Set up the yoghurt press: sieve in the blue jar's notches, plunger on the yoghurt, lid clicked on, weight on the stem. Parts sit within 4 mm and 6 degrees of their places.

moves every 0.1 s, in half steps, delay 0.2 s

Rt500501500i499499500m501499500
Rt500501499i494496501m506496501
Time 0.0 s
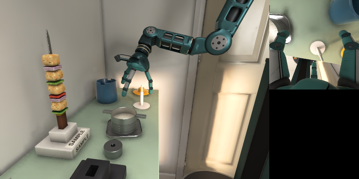C518 R499549406479597506542503591148t500416653i573542653m427542653e581500398

Rt500502499i480489505m520489505
Rt500503500i480489505m520489505
Rt500505500i480489503m520489503
Rt500506501i480489501m520489501
Rt500506501i481489500m519489500
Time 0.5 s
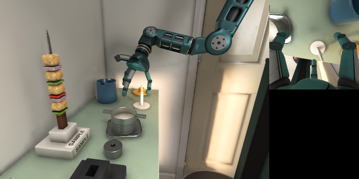C518 R499549406479597506542503591122t500419652i555532657m445532657e581500398

Rt500508501i483490500m517490500
Rt500510500i485491499m515491499
Rt500508499i486492498m514492498
Rt500505499i486492498m514492498
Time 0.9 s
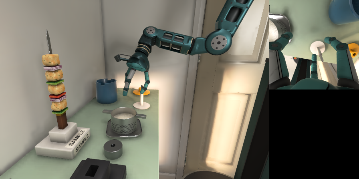C518 R499549406479597506542503591083t500428653i533519658m467519658e581500398

Ri487492498m513492498
Ri487493497m513493497
Ri488493497m512493497
R498498498502494502500
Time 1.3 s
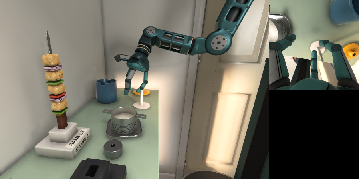C518 R499549406479597506542503591053t500435652i517510655m483510655e581500398

R493494493504484502500
R485492487506470503500
R474492484511454507500
R466494481517442508500
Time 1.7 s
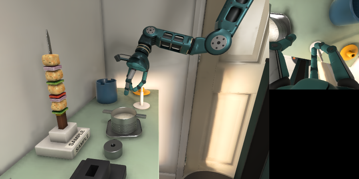C518 R498548405477597506534502594039t500435652i508504653m492504653e579500398

R460494480521434508500
R458496480523432506500
R458498482523430506500
R458498484525430506500
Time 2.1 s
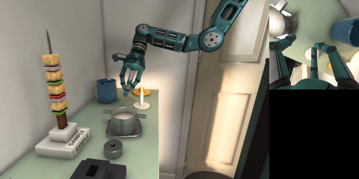C518 R490547401468595507491490599039t500435652i508504653m492504653e569496399

R460496482524430504500
R460496482526430501500
R460498482526430501500
R462496482526430501500
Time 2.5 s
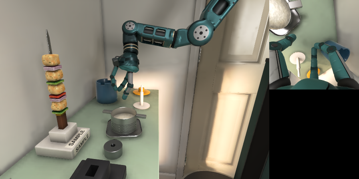C518 R481546398462592506445472579039t500435652i508504653m492504653e557489397

R464494479526430501500
R466492479526432501500
R468492477528432501500
R473488474528430499500
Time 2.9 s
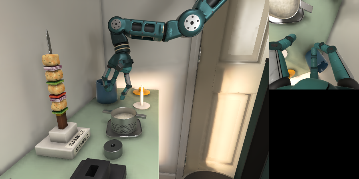C518 R473546393459591503415460535039t500435652i508504653m492504653e547481393

R481484470526430499500
R489480469526430499500
R497476470526430499500
R505476473526430497500
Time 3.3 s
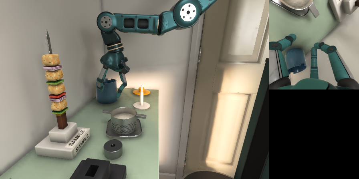C518 R468543388458591500411458481039t500435652i508504653m492504653e542477387

R512476477526432498500
R514476477524430498500
R518478478522430498500
R518478480522430498500
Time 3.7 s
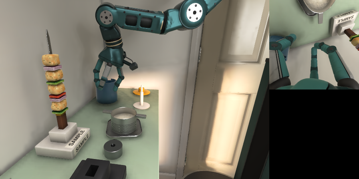C518 R469537382460592496434468432039t500435652i508504653m492504653e547480381

R518478482522428498500
R519476484520428498500
R521476484518428498500
R519478484518428498500
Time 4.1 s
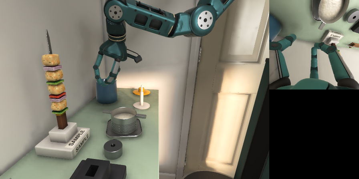C518 R473533378465593491477482404039t500435652i508504653m492504653e554486379

R519478484518426498500
R517478486516426496500
R517478486514426497500
R515478487512428497500
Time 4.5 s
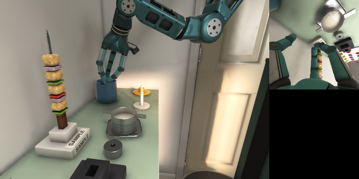C518 R477528374473595486530495405039t500435652i508504653m492504653e560491380

R515476487510428497500
R513478487508430495500
R509480487506438495500
R505484489504448498500
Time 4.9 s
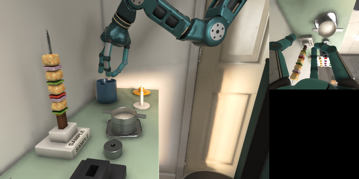C518 R481523371484597483574501433039t500435652i508504653m492504653e563492382

R501486490504456498500
R499490492502468498500
R499494494502478498500
R500498498500488500500
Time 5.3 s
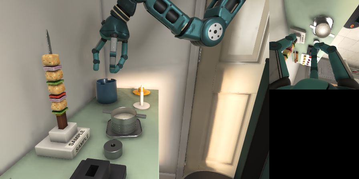C518 R482519369493598482593500464039t500435652i508504653m492504653e561491383

R500498500
hold
R500500500500500500500
hold
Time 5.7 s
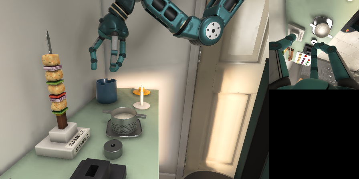C518 R482519368494598482596500471039t500435652i508504653m492504653e561491383

R500504498
R500516498e500516500
R500532500e498534500
R502546502e500546500
R500554500e502546500
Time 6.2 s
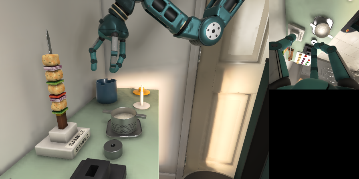C518 R482521368494598482596500471039t500435652i508504653m492504653e561495383

R500554500e502544500
R500544500e500542500
R500540500e498540500
R500540500e498540500
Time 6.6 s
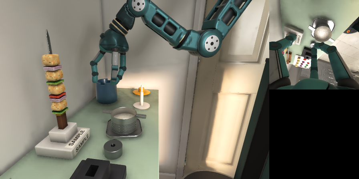C518 R482532368494598482596500471039t500435652i508504653m492504653e561504383

R500540500e498540500
R500538500e498540500
R500528500e496538498
R500514500e494526499
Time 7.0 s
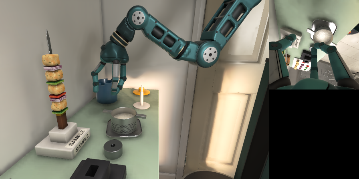C518 R482541368494598482596500471039t500435652i508504653m492504653e561513383

hold
R500500500
hold
hold
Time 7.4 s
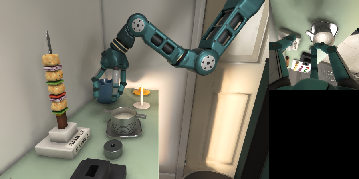C518 R481544368494598482596500471039t500435652i508504653m492504653e560516383

R500508500t500507500i498499499m502499499
R500516502t500510500i496498499m504498499
R500530502500500498500t500510500
R500540502t500506500
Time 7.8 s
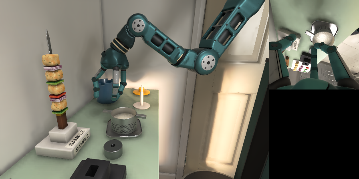C518 R482545368494598482596500471036t500439652i507504653m493504653e561517383

R500544500t500505500i497498499m503498499
R500542500t500505500
R500536500t500505500
R500528500t500505500
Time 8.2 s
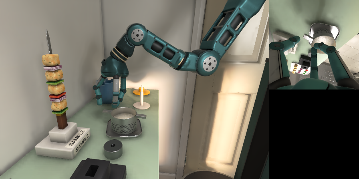C518 R482553368495598482596499471029t500448652i507504654m493504654e563518384

R496518502t500505500
R494512503t500504500i493496496m507496496
Rt500506499i489493493m511493493
Rt500508499i487492492m513492492
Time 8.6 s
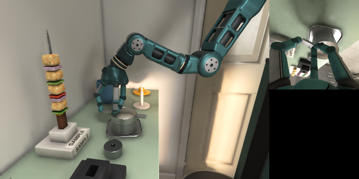C518 R481558369495598482596499471026t500452652i507504654m493504654e564518384

Rt500508499i486492492m514492492
Rt500509499i485491491m515491491
Rt500510498i484491490m516491490
Rt500511498i483490489m517490489
Rt500512498i481489488m519489488
Rt500513498i480489487m520489487
Rt500514497i479488486m521488486
Rt500515497i478487485m522487485
R500498500t500516497i477487484m523487484
R500486500t500517497i476486483m524486483
R498472502500502500500t500518496i475485481m525486481
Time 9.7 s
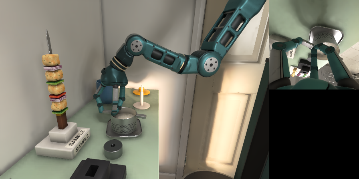C518 R481558369495598482596499471022t500454652i505503654m495503654e564518384

R496462517500510500500t500519495i474485480m526485480
R495458533500520500500t500520495i473484479m527484479
R492456547500528498500t500521495i472484478m528484478
R489454557500534498500i471483477m529483477
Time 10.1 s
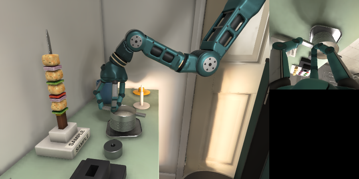C518 R480553371494598482594499467022t500455652i505503654m495503654e562517384

R488456563500536498500t500522494i470483475m530483475
R488456563498538498500t500523494m530482474
R488456563498538496500t500524493i469482473m531482473
R488456565500538496500t500525493i468481472m532481472
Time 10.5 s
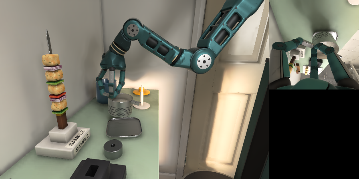C518 R478544383491598483583498445021t500455652i505503654m495503654e557515387

R488458567500538496500t500526493i467481471m533481471
R488458565498538498500i466481470m534481470
R488458565498536498500t500527492i466480469m534480469
R488458565498536498500t500528491i465480467m535480467
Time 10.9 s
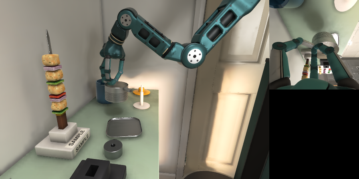C518 R475535397488598485564496423021t500456652i505503654m495503654e550510392

R488462565498536498500t500529491i464479466m536479466
R488462567498538498500t500530491i464479465m536479465
R489466569498538498500t500530490i463479463m537479463
R487468572498538498500t500531489i462478462m538478462
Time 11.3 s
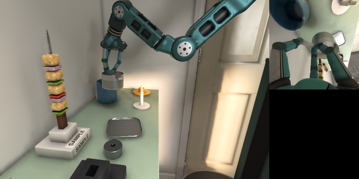C518 R473527411485598487541494409021t500456652i505503654m495503654e544503397

R487478574498538500500t500532490
R487486574498538500500
R487500574498536500500
R487508572498534500500
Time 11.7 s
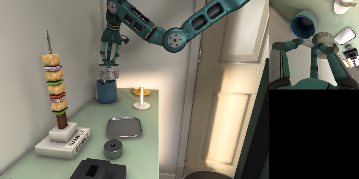C518 R470522427482598490514493401021t500456652i505503654m495503654e538495404

R492516559498530500500
R492516547500526500500
R495514533500518500500
R498508520500512500500
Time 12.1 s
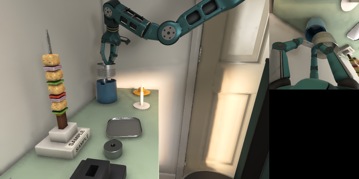C518 R467524441481598493490491401021t500456652i505503654m495503654e536490410

R501504508
R500498502
R500496500498500502500
hold
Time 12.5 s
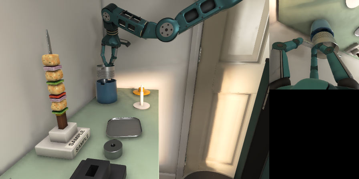C518 R466527445481598495482492402021t500456652i505503654m495503654e535488412

hold
R500502498500500498500
R500508498499498494500
R500518498
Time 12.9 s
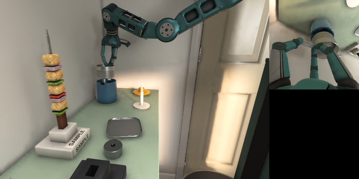C518 R466526445480598495482491402021t500456652i505503654m495503654e535488412

R500528500
R500532500
R500530500
R500530498
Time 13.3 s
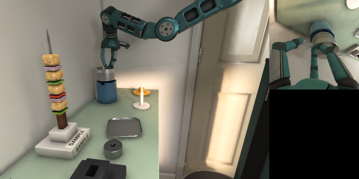C518 R466532445483598495483492402021t500456652i505503654m495503654e535488412

R502532498
R502530498
R502530500
R500528500
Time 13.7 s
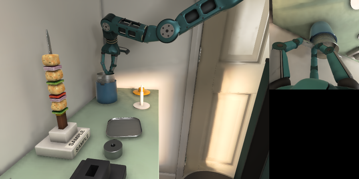C518 R466539444483598494483492402021t500456652i505503654m495503654e536490411

R500528500
R502522500
R502516498
hold
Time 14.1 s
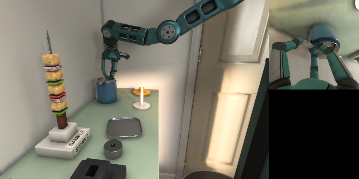C518 R466545444483598494483492402021t500456652i505503654m495503654e536491411

R500502500
R500502500
hold
Rt500508499
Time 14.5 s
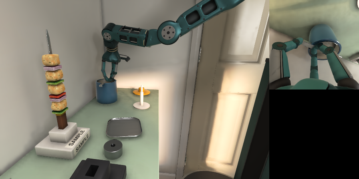C518 R466547444482598495483492402021t500456652i505503654m495503654e536491411

Rt500475499
Rt500470498
Rt500471497m538478462
Rt500495500
Rt500510502
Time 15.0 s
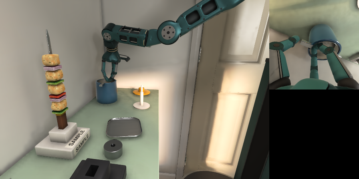C518 R466547444482598494483491402036t500432651i505503654m495503654e536491411

R500500500t500514502
hold
Rt500504500
hold
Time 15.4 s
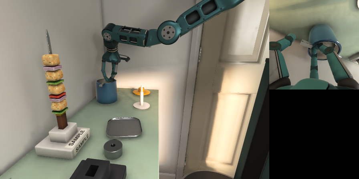C518 R466547444482598494483491402032t500438652i505503654m495503654e536491411

hold
R500492496
R499484494
R499474494
R500468498
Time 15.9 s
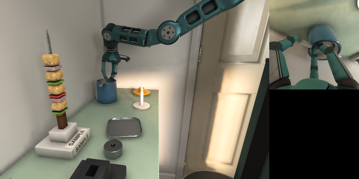C518 R466546444482598494483491402031t500440652i505503654m495503654e536491411

R498472500
R500480500
hold
hold
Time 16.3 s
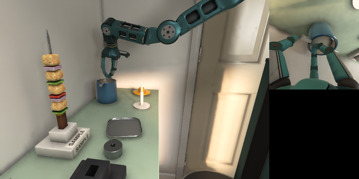C518 R466540443482598494483491402031t500440652i505503654m495503654e536490411

hold
R504494498t500528501i490494488m510494488
R509488493502496502500i524514499m476514499
R519480486505492506500i525514499m475514499
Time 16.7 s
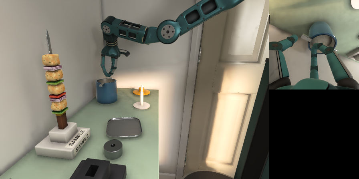C518 R466539443482598494483491402027t500446653i505503653m495503653e536490411

R530474479507492507500t500507499
R541466472507490511500i511506501m489506501
R553464465507488511500
R568468457509486511500
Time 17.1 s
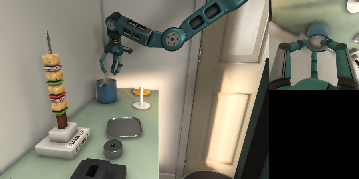C518 R472533439477597497490495401049t500467653i528516652m472516653e543500407

R578474450509488511500
R585488444509490509500m501500500
R589500441509492507500i499500500
R587516441509494505500
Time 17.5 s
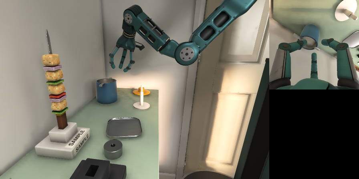C518 R488528429469595502498501400050t500468653i529517653m471517653e557514400

R581528444508496501500
R566538453
R549540465504502498500
R532536479
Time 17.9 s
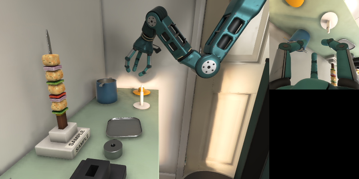C518 R504533417466594506501507400049t500468653i528516653m472516653e574523393

R517526486502502498500
R506514495
R502504498500500498500
hold
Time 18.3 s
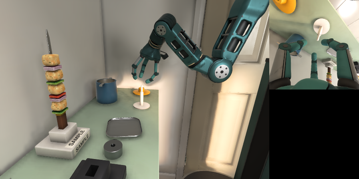C518 R509539414467594508500509400049t500468653i528516653m472516653e581526391

hold
R500510500t500503500i497498500m503498500
R502522498t500505500i495497500m505497500
R504538498t500505500
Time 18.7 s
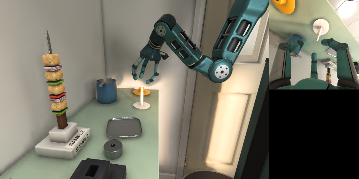C518 R509539414468594508500509400048t500468653i528516653m472516653e581526391

R502548498t500505500i495497500m505497500
R500552498t500505500i495497500m505497500
R500548500500498502500t500505500i495497500m505497500
R500542500t500505500i495497500m505497500
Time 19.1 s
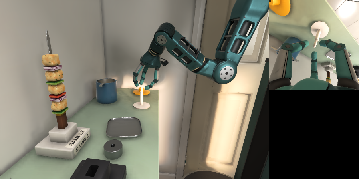C518 R510549414468594508500509400034t500475653i522513653m478513653e586527391

R500536500t500505500i495497500m505497500
R500528500t500505500i495497500m505497500
R502520500t500505500i495497500m505497500
Rt500505500i495497500m505497500
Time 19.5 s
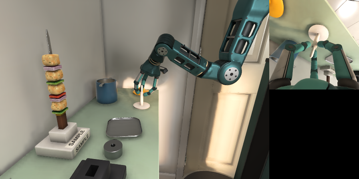C518 R510557414467594508501509400021t500481653i516509653m484509653e590528391

R500502500t500505500i495497500m505497500
Rt500500499i499499499m503498499
Rt500504497i494496496m506496496
R500502500t500509495i489493493m511494493
Rt500511496i487493493m512493493
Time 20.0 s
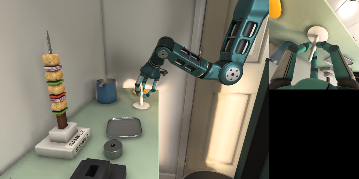C518 R510558414467594508501509400014t500484653i513508653m487507654e591528390

Rt500508497i490494495m509495495
hold
R500498500
R500486500
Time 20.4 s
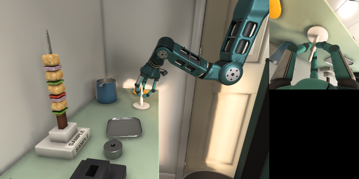C518 R510558414467594508501509400012t500485652i512507652m488507652e591528390

R498472502
R488456505500496498500
R477440508500492498500
R463426514500492498500t500509496i489493494m510494494
